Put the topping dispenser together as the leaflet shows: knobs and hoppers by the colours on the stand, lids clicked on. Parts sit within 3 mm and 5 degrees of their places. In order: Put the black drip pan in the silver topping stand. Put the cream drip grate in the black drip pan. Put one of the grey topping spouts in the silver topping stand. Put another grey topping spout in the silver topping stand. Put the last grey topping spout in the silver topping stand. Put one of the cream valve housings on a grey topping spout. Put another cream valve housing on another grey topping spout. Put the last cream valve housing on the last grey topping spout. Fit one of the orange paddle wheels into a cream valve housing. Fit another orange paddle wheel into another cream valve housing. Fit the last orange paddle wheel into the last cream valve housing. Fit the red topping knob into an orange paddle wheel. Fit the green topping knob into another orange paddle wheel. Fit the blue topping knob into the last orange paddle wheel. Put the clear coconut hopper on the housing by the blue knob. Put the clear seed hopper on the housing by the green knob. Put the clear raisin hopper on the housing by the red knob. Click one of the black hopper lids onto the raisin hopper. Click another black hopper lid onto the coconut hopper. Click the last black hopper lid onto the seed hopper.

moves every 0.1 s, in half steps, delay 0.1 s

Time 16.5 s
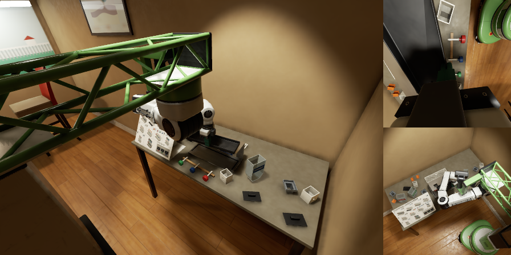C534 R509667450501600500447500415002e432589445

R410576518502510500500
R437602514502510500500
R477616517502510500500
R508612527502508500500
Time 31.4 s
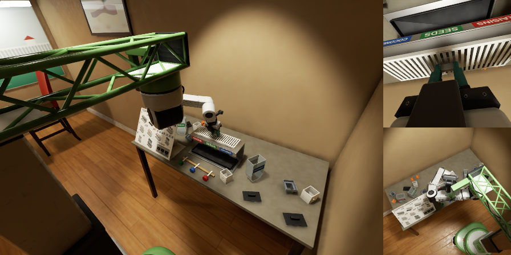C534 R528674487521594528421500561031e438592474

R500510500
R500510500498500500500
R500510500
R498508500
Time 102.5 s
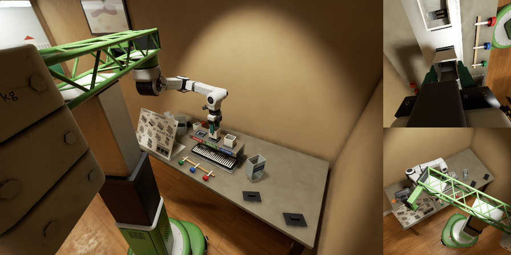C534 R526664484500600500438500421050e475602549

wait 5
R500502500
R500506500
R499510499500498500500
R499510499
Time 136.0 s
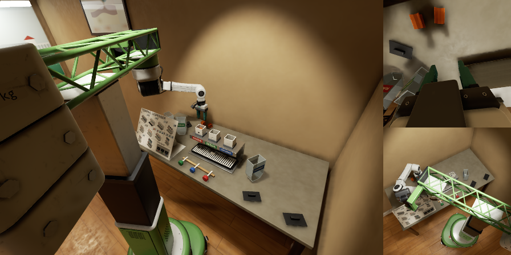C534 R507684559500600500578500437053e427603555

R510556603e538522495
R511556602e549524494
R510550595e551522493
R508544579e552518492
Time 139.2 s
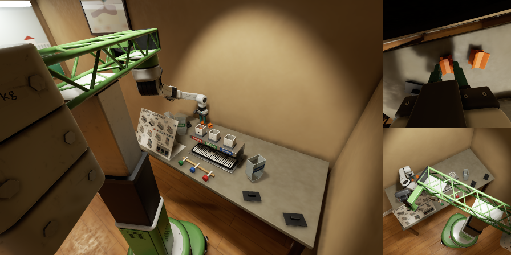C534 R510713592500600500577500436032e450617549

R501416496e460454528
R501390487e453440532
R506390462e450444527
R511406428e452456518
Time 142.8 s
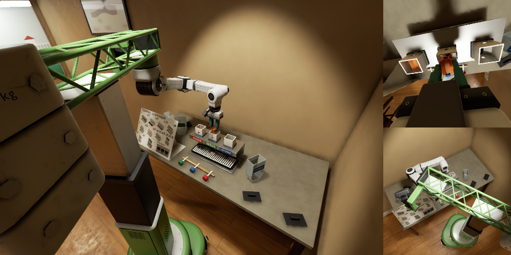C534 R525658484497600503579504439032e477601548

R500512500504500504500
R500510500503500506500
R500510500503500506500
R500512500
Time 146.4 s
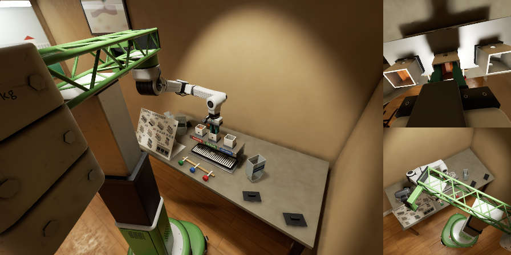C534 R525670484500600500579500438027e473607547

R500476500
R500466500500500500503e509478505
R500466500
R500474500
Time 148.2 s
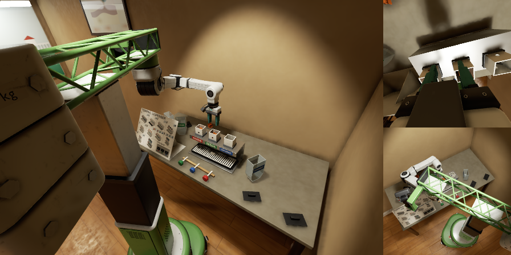C534 R526662504500600500574499433053e462599554

R499558609501508499500e446506507
R499558609503508500500e456504505
R500556610501506501500e468506502
R500558610500506500500e473512499
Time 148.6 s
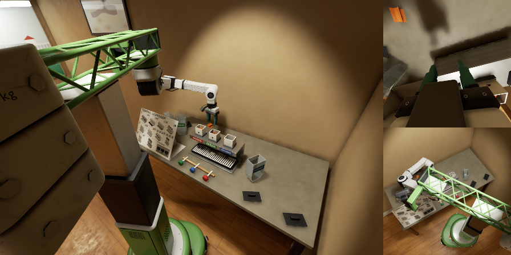C534 R525676530500600500570500429053e449601556

R500556610501508499500e480514498
R499556609501508499500e491516495
R500556610500508500500e501518493
R500558610500508500500e511522491
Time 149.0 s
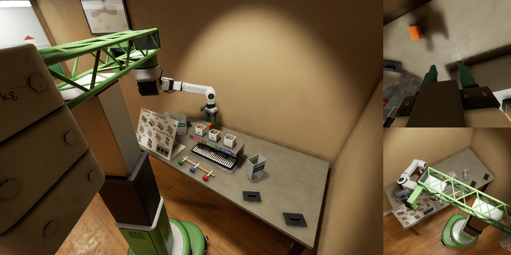C534 R525687550500600500566500425053e446603555

R501556606501508499500e521524490
R501550598501506499500e528522488
R501544586501506499500e534518488
R502534562e532518489
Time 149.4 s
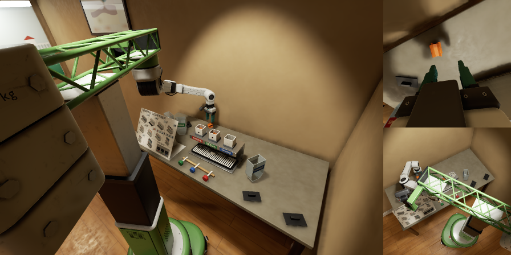C534 R525699572500600499563500422053e450608553

R503522541
R503510520503502500500
hold
R501498499500500500500
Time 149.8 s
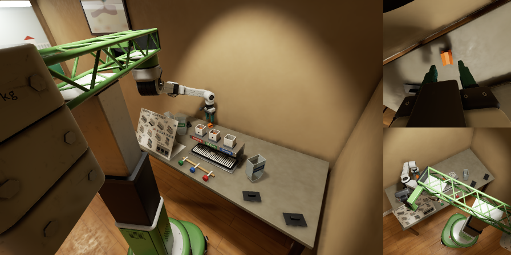C534 R525703580500600500561500421053e455611551

hold
hold
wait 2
R501526499
R501550499500502500500
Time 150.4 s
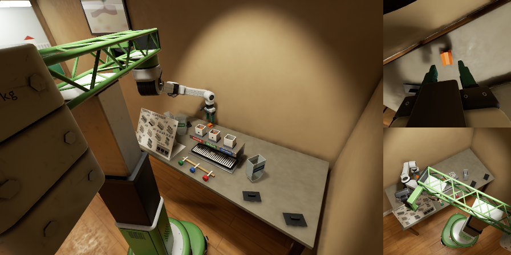C534 R525703580500600500561500421053e456612550

R501556499
R499542501
R499524501
R500508500
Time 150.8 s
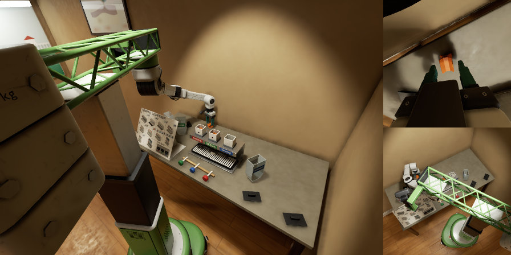C534 R525714580500600500560500420053e460617547

hold
hold
hold
R500500500500500500469
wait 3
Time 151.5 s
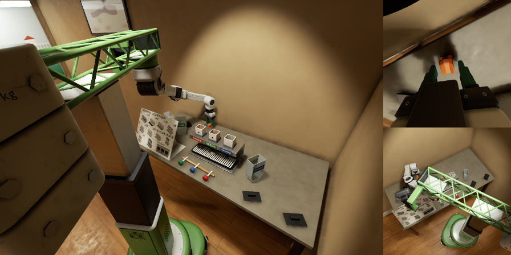C534 R525714580500600500561500420053e460617547

hold
hold
hold
hold
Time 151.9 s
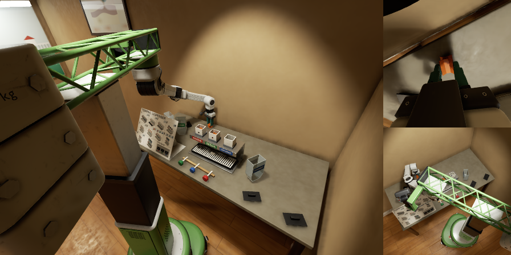C534 R525714580500600500561500420032e460617547

R500494500
R500466500
R500432500e474460528
R500398500e466442536
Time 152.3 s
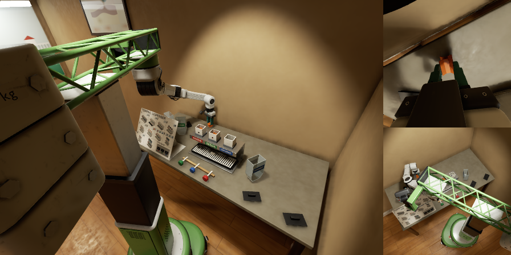C534 R526707580500600500561500420032e457613550

R499378499e463434536
R500366500e466430533
R500366500e471430528
R501366499e478430523
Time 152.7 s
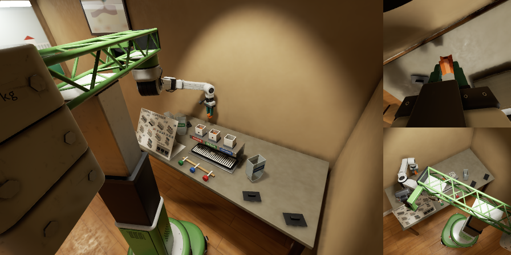C534 R525684580500600501561500420032e451602555

R500368500e482430519
R500376500e486434515
R500390500e490444510
R500418497e496454507
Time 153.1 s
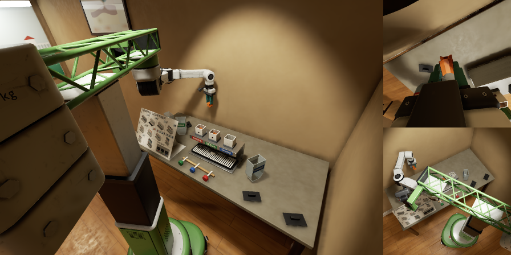C534 R525655580500600500561500420032e446585560

R501446499e502470504
R500474500
hold
hold
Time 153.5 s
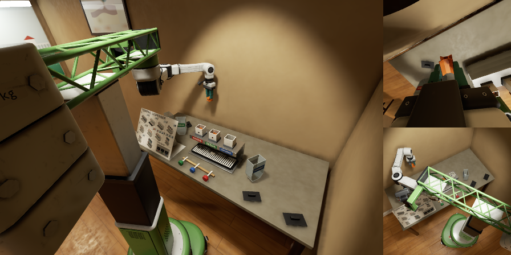C534 R525647580500600500561500420032e446581560

hold
B498501498
B492505491
B484510480
B476515470
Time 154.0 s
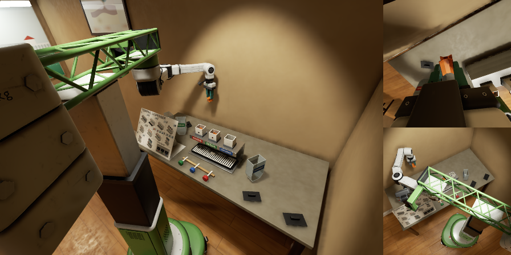C534 R527648578500600500560500420032e447581559

B469519462
B462524454
B457527448
B454530443
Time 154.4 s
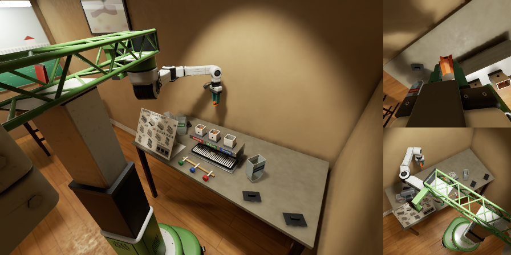C534 R538648554500600500550500413032e456581544

B453532441
B452532440
B452531440
B454529443
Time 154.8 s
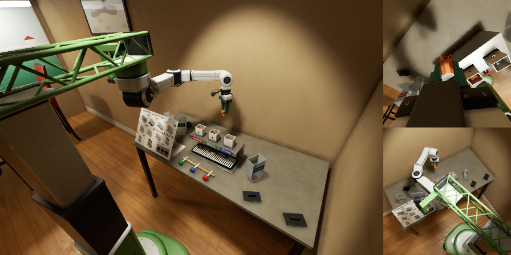C534 R550647508500600500532500405032e469581511

B458527448
B463524454
B470520462
B477514471
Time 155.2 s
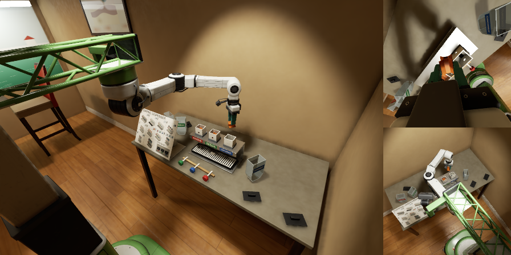C534 R553647472500600500517500401032e473581490

B484509481
B492504491
hold
hold
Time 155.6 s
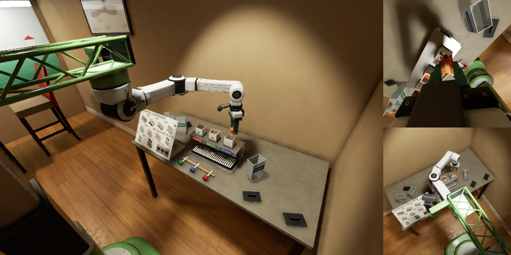C534 R552647461500600500512500401032e474581484

hold
hold
hold
R498478501500492500500
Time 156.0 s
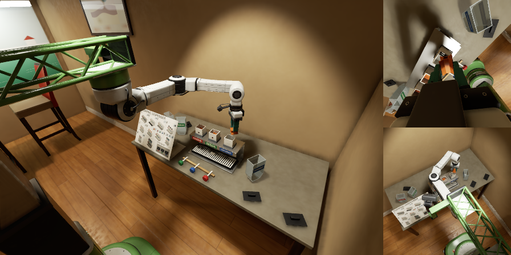C534 R553647461500600500512500401032e474581484

R495462503500482500500
R492482506500464500500
R489520510500446500500
R489542514500436500500e488520506
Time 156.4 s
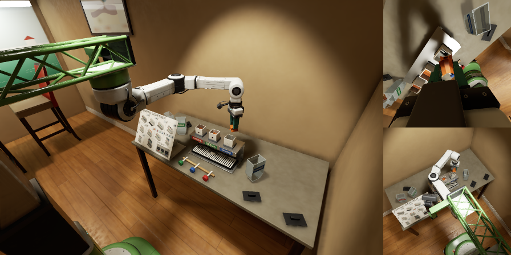C534 R551644462500600500531500405032e472581486

R489544514500436500500
R488542509500444500500
R490536508500452500500
R492526506500464500500
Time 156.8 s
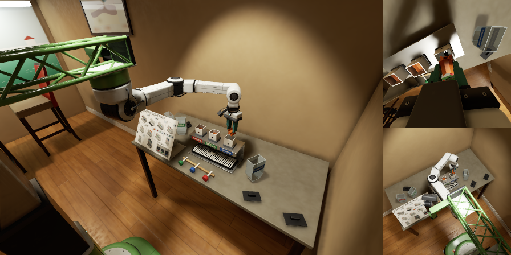C534 R549653465500600500568500427032e470586486

R495516505500476500500
R497506503500488500500
hold
hold
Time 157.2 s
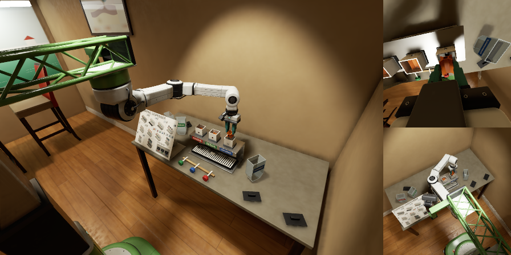C534 R548656466500600500579500438032e469587486

R500500498500500500500
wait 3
R498502500502500500500
R498506500503500503500
R498508500503500505500
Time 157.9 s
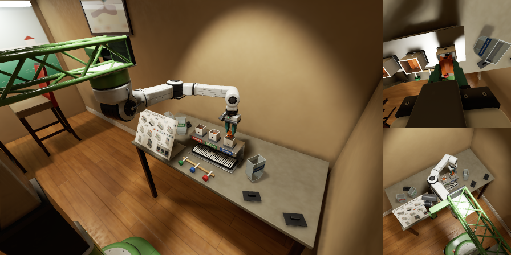C534 R548657466499600501579501438032e469587486

R498510500505500505500
R498512500505500505500
R500512500505500505500e512494493
R500510500503500505500
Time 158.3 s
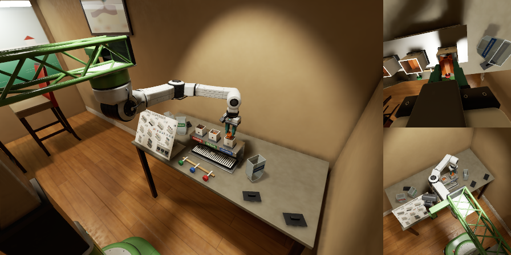C534 R548660466495600504579506438032e472587484

R500510500503500505500
R500510500503500503500
R500510498
R500510498
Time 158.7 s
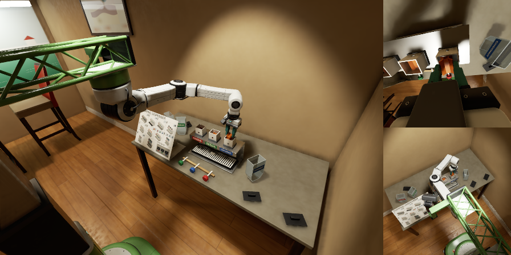C534 R548662466493600506578509439032e474588483

R500512500
R500512500
R500510500
R500510500
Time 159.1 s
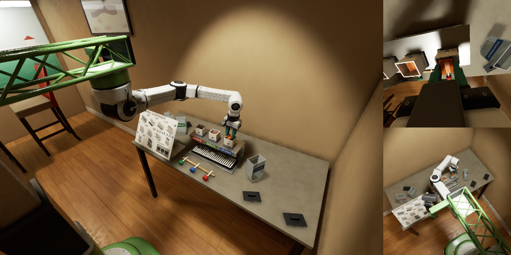C534 R548664466493600506578509439032e474589483

R500510500
R500508498
R503504497
R503502497495500495500
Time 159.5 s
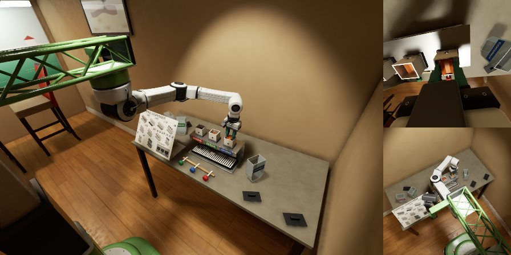C534 R548666465493600506578509439032e474590482

R502504499489500487500
R500506502489500487500
R498508501
R498510500
